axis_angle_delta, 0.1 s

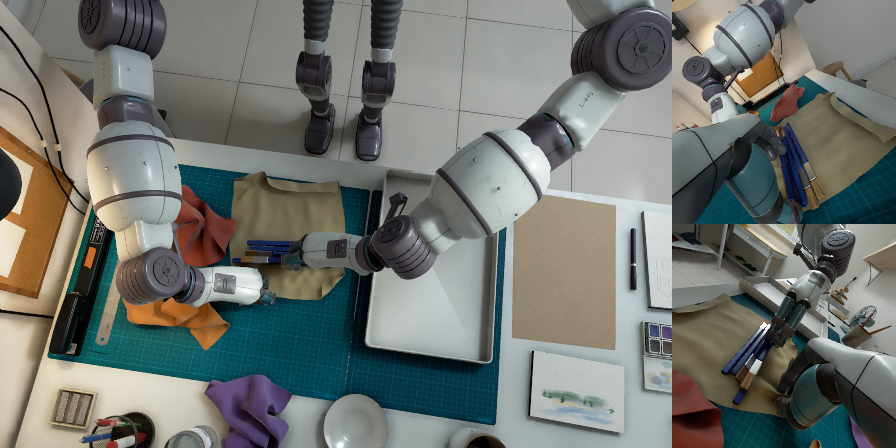R 786 -117 22, 1 0 -100, -8 100 0, 5, tips 23 48 150, 30 72 153, 6 76 153. L 702 24 33, 2 -13 -99, -10 99 -13, 80, tips 21 -8 153, 30 -108 155, 6 -108 154. Base. Camera 924 78 1038, -29 -3 -96, -14 99 1

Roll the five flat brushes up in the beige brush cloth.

right position: 0.0 -0.2 0.0; gripper: 0.1; thumb: 0.0 0.1 0.0; index: 0.0 -0.2 0.0; middle: 0.0 -0.2 0.0
left position: 0.0 -0.2 0.0; gripper: 8.0; thumb: 0.0 -0.1 0.0; index: 0.0 0.1 0.0; middle: 0.0 0.1 0.0
base: 0.0 0.0 0.0
